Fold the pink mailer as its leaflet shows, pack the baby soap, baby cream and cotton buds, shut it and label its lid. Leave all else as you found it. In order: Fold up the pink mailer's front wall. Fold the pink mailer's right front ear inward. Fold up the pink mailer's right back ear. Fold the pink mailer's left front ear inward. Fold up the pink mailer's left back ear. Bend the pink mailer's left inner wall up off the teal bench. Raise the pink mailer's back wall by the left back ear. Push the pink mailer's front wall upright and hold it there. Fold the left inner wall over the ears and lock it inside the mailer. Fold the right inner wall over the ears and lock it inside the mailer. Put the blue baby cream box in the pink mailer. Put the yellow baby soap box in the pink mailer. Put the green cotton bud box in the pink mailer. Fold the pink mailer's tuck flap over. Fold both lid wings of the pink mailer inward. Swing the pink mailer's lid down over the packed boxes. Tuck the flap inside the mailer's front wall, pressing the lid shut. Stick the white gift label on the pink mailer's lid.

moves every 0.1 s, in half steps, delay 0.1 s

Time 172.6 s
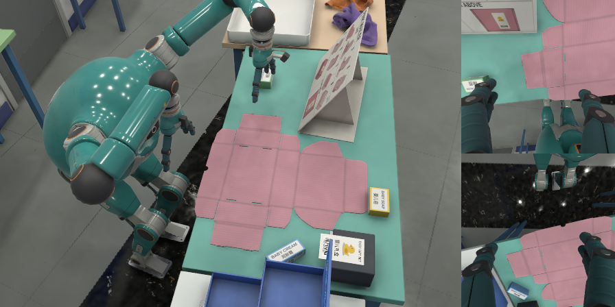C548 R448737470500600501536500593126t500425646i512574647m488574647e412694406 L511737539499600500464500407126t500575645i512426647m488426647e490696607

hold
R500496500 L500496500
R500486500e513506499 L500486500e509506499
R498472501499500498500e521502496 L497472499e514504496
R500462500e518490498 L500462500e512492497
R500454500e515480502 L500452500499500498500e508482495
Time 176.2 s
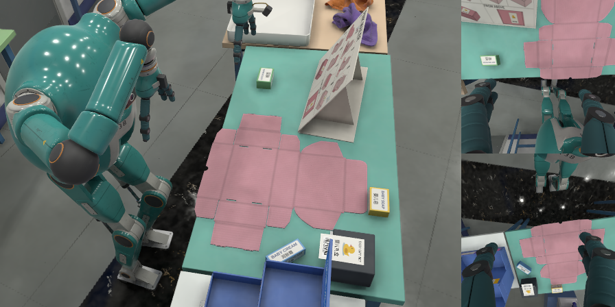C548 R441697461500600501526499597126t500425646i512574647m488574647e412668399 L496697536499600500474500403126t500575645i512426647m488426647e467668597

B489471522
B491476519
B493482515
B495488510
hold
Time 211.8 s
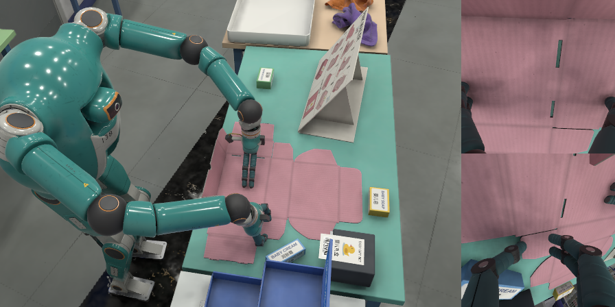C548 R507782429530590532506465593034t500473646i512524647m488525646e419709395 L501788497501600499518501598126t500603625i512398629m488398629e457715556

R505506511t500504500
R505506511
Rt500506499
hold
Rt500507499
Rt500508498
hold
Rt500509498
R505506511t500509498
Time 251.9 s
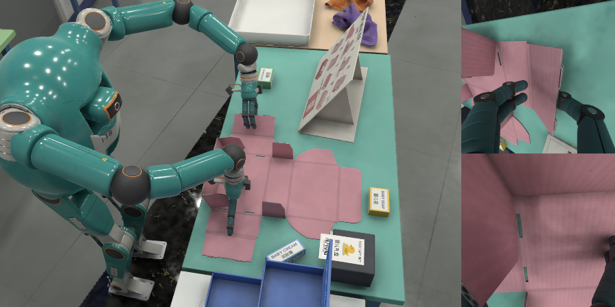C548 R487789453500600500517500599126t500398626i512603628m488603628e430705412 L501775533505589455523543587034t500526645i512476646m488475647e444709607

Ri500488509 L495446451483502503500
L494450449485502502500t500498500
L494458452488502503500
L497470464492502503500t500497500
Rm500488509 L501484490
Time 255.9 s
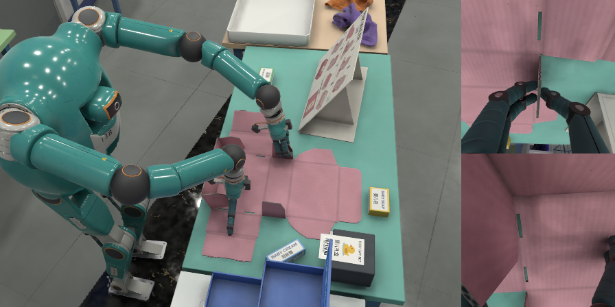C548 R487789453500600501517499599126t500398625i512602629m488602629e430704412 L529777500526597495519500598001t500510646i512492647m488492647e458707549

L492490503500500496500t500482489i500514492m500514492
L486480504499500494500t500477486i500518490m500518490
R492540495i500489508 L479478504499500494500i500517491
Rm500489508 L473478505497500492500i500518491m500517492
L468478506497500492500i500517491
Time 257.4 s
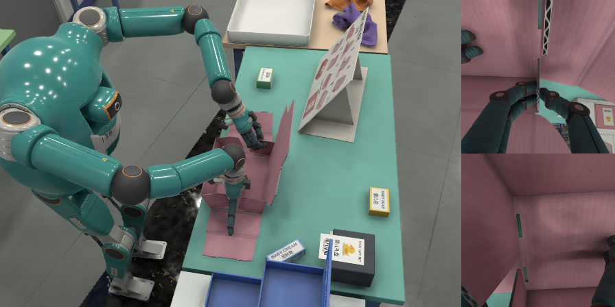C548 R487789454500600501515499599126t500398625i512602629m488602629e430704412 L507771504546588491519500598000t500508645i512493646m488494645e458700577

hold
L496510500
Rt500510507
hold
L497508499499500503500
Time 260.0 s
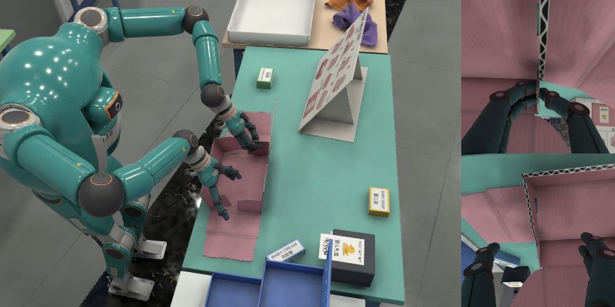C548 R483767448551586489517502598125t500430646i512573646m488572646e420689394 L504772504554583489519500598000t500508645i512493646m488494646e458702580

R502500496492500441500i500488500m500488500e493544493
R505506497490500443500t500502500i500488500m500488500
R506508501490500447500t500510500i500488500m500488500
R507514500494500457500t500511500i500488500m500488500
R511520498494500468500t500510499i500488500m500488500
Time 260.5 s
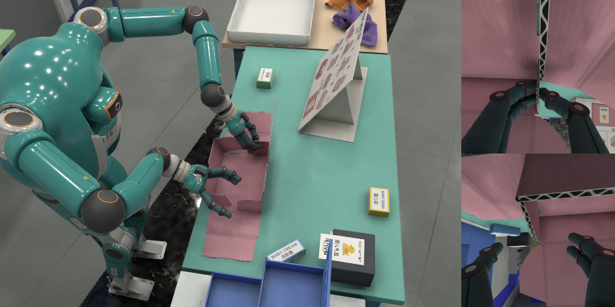C548 R484766448586548484518501598100t500436646i512554647m488553647e418701392 L504773504554583489519500598000t500508645i512493646m488494646e458702580

R513524499497500483500t500508499i500488500m500488500
R516526499499500494500t500508500i500488500m500488500
R515522498500500500500t500509500i500488500m500488500
R512516497t500510500i500488500m500488500
R511510498t500511500i500488500m500488500
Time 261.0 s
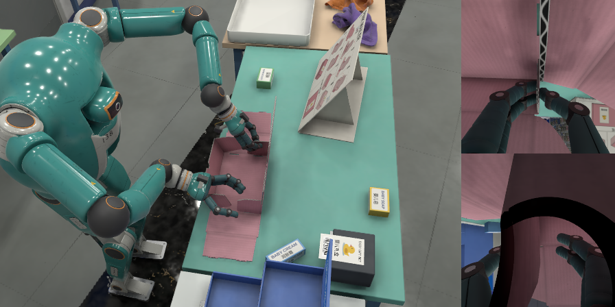C548 R488771447591538483518501598068t500450646i512536647m488535647e418710394 L504773504554583489519500598000t500508645i512493646m488494646e458702580

R507508500499500503500t500510500i500488500m500488500
Rt500511500i500488500m500490500
R500502500501500502500t500512500i500495500m500495500
Rt500512500i500496500m500496500
Rt500512500i500498500m500498500
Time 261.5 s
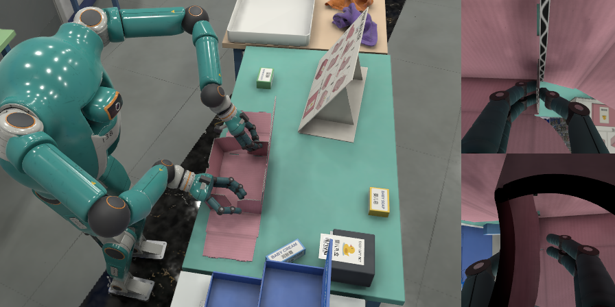C548 R489772447590539483518501598036t500467646i512521647m488521647e419711395 L504773504554583489519500598000t500508645i512493646m488494646e457702580

Rt500501500
R502504499t500510497i500491497m500491497
R503508501t500504500i500499500m500499500 Li500520489
R504510502500498500500t500511497i500494498m500494498
R506510501t500500501i500503501m500504501
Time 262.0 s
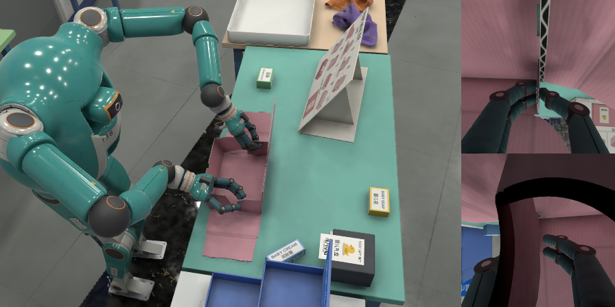C548 R489773448590540484518501598020t500479645i512516646m488515646e419711395 L504773504554583489519500598000t500508645i512493646m488494646e457702580

R508512502t500500501i500503501
R509512504502498503500
R511514503504498510500
R513518499502500515500
R513520499503500520500
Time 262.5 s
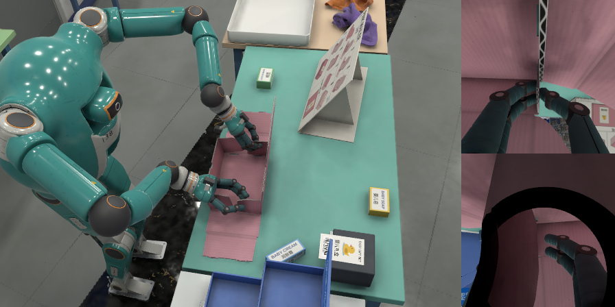C548 R491775448588545486516500599021t500480645i512518647m488518646e419711395 L504773504554583489518500598000t500508645i512493646m488494646e457703580

R512520497503500524500
R512518497503500524500
R511514498504500521500 L500512500
R507510500503500517500
R506508499503500512500
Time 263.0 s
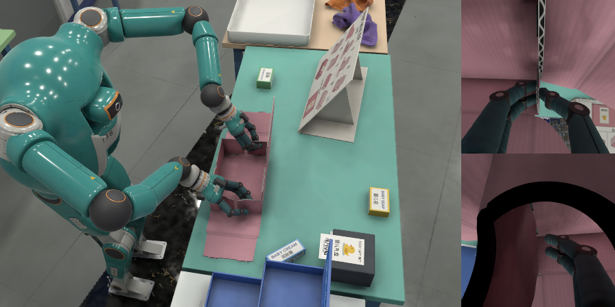C548 R493780448577563487516500599021t500480645i512518647m488519646e421706396 L504773504554583489518500598000t500508644i512493646m488494645e457703580

R503508501503500508500
R503504501
hold
Lm500512495
hold
Rt500505500i500495500m500496500
hold
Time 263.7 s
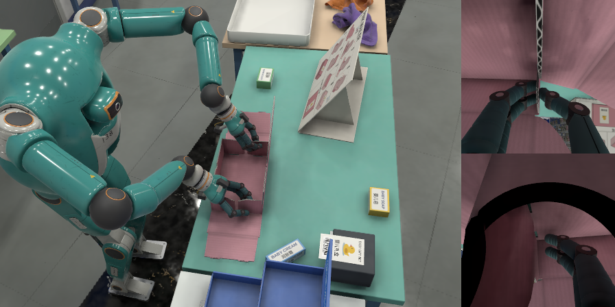C548 R494781448574566488516499599021t500480645i512518647m488519646e421705396 L504773504554583490518500598000t500508644i512493646m488494645e458703579

Rt500505500i500495500m500496500
Rt500505500i500495500m500496500
Rt500505500i500495500m500496500
R502500499t500505500i500495500m500496500
Rt500505500i500495500m500496500
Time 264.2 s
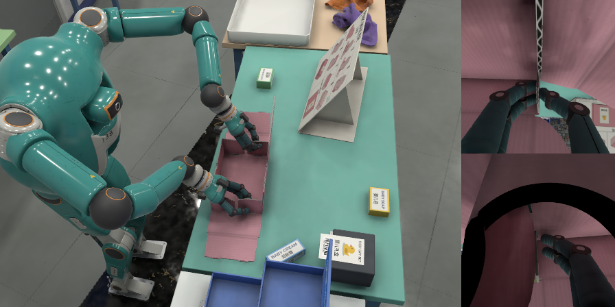C548 R494781448574567488516500599007t500488646i512511647m488513646e421705396 L504773504554583490518500598000t500508644i512493646m488494645e458703579

R502500499499500503500t500505500i500495500m500496500
Rt500500499i500499500m500495500
R503502501500500500500t500500499m500495500
Rt500503499i500497499m500500499 Lt500488494i500511495m500506498
Rt500513495i500491496m500495497 Lt500499500i500501500m500501500
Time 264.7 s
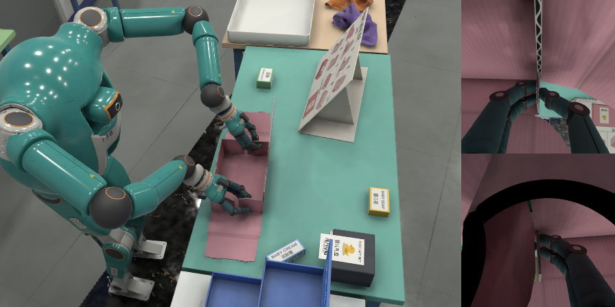C548 R494781448573567488516500599001t500490646i512508647m488507647e421704396 L504773504554583490518500598000t500508644i512493646m488494645e458703579

R500502500t500521490i500484493m500489494 Lt500501500i500499500m500499500
Rt500525486i500480490m500483492 Lt500502500i500497500m500497500
Rt500523486i500479489 Lt500503500i500496500m500496500
Lt500508500i500491500m500491500
Rt500522487m500484492 Lt500514500i500487500m500486500
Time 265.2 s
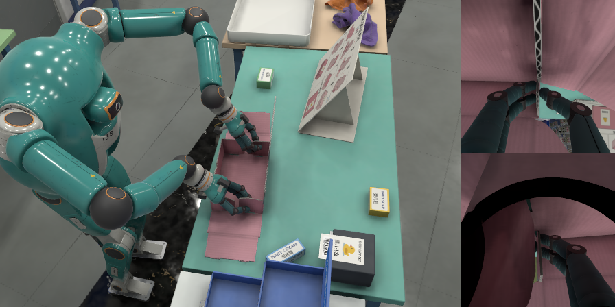C548 R494781448573567488516500599000t500493645i512507647m488507646e421704396 L504774504553584490519500598003t500511645i512490647m488491646e458703579

Lt500511500m500488501
hold
hold
L498496501
L496484500
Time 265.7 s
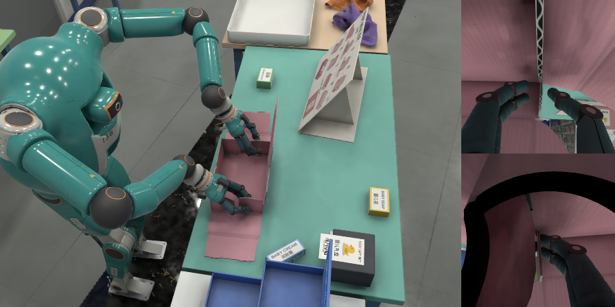C548 R494781448573567488516500599000t500493645i512507647m488507646e421704396 L504774504553584490519500598029t500524645i512477647m488478647e458703579

L492466505499500503500
L487450510497502507500
L486440518492502517500
L484440531486504527500
L487448543480506536500
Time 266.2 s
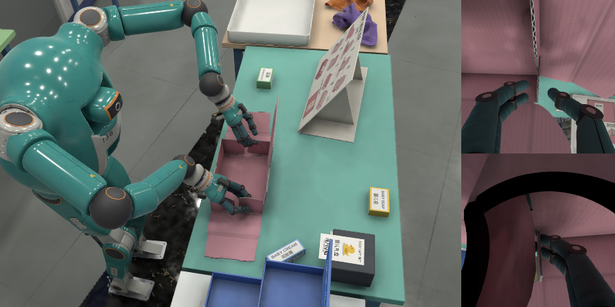C548 R494781448573567488516500599000t500493645i512507647m488507646e421704396 L501764507548587487519504598030t500524645i512477647m488477647e457697585

L492462555475508546500
L496478566470510547500t500499500i500502500m500502500
L501496577465510538500t500492498i500507498m500507498
L506514588461508529500t500498499i500502499m500503499
L510530600459508521500t500491497i500507498m500508498e448536568
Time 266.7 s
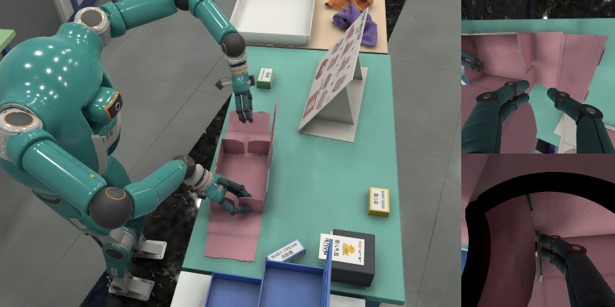C548 R494781448573567488516500599000t500493645i512507647m488507646e421704396 L498755522512592462519536591025t500522645i512479646m488479646e448694604

L513536600459508514500t500502501i500498501m500498501e452540556
L514536590463506509500t500503502
L510532569471504506500
L507520545480502503500
L503512524489502502500
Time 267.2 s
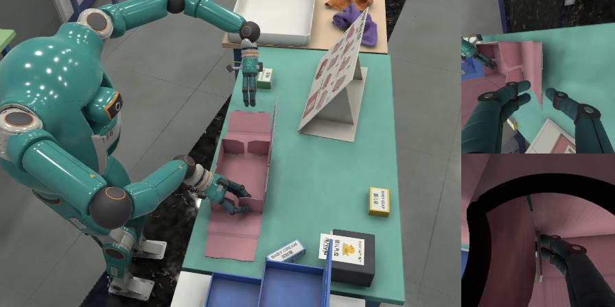C548 R494781448573567488516500599000t500493645i512507647m488507646e421704396 L501762546498574432517567572024t500521645i512480646m488480646e437705617

L501506509
hold
hold
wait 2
L497498499
hold
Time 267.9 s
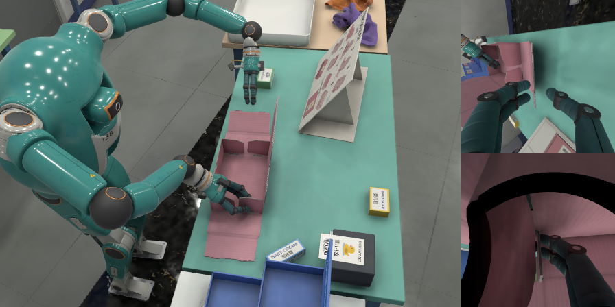C548 R494781448573567488516500599000t500493645i512507647m488507646e421704396 L502764550497570429517570569025t500521646i512480646m488480647e436707617

hold
hold
L501506502497500499500
L500514504494500499500
R500506500 L500526507491502496500
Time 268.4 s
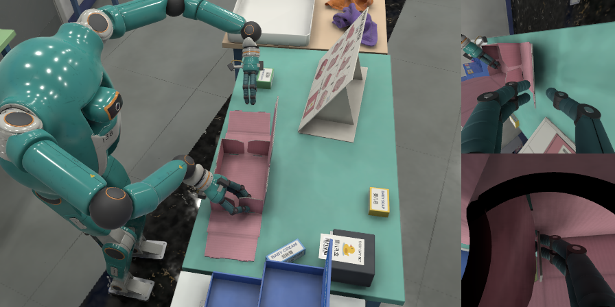C548 R494781448573567488516500599000t500493645i512507647m488507646e421704396 L501764550498570428518571568025t500521646i512480646m488480647e436707618

R500506500500500500500 L502534511487502494500t500503500i500498500m500497500
R500506500499500503500 L502542511484502493500
R500506500 L499544506482502494500t500502500i500498500
R500506500 L495544496483502496500e495538489
R500508500 L494540487486502497500i500499500m500499500
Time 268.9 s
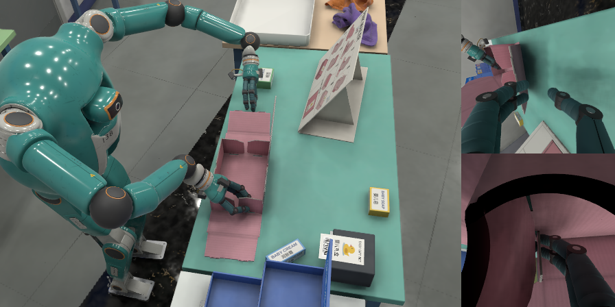C548 R494781448572568488516500599000t500493645i512507647m488507646e421704396 L501774552499559419523579557030t500524646i512478646m488477647e433717617

R500508500501500502500 L495524477489502497500i500499500
L494510468490502499500t500504500i500496500m500496500
L498486459494500499500t500511500i500489500m500490500
L497470454498498501500t500504500i500496500m500497500
L498464452499496503500t500509500i500491500m500490500
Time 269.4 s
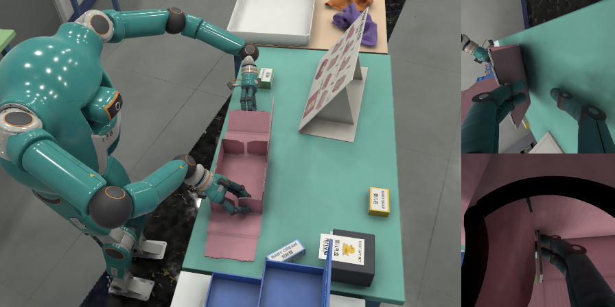C548 R494781448572569489516499599000t500493645i512507647m488507646e421704396 L500776543499552415525583550042t500531646i512471647m488471647e433723614

L495466447499496506500t500503500i500497500m500493500e509482499
L495470442496494509500t500511500i500489500m500484499e512484497
L492476439497492511500t500503500i500496500m500491500e510490494
L490482435497492511500t500510500i500490500m500484499e511496491
Rt500521488i500478489 L490480435496492509500t500504500i500496500m500490500e511496488
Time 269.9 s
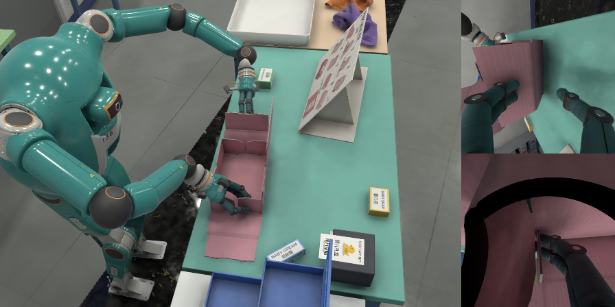C548 R494781448572569489516499599000t500493645i512507647m488507646e421704396 L498768528500550413515586550061t500539646i512463647m488459646e436719614

L490488443497494511500t500511500i500486500m500485499e513498487
L492488453498496508500t500505500i500490500m500499500e512498485
L494494464499500506500t500506499i500487499m500501500e510500486
L497494473t500499500i500498500m500505501e510498486
L498498478499502503500t500497500i500502500m500502501
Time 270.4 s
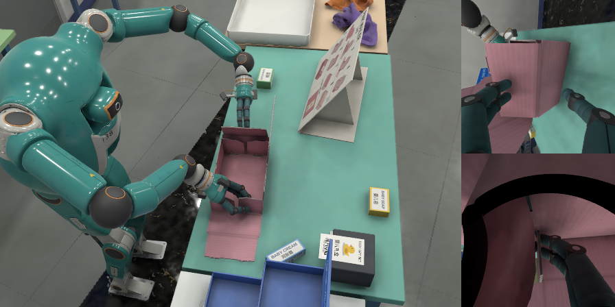C548 R494781448572569489516499599000t500493645i512507647m488507646e421704396 L495765515499548412507587548083t500549645i512449646m488449646e439719610

L500496477t500491500i500509501m500506501
L500500477504502502500t500484499i500514500m500511500
L499498479506502501500t500477496i500520498m500518499
L499498487504502500500t500477495i500522497m500520497
Lt500511501i500495500m500497500
